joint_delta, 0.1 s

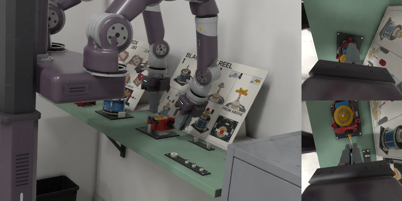R joints 9 39 33 98 66 31 18, 400 -136 61, 1 48 -88, 100 0 1, 11. L joints -27 46 10 106 1 18 -64, 400 17 74, 0 0 -100, 100 -1 0, 0. Torso joints 714. Base. Camera -615 -1272 511, 59 77 -24, 80 -59 8

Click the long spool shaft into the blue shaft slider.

R494497506499515500495490 L501509502494502494497500 B500500500
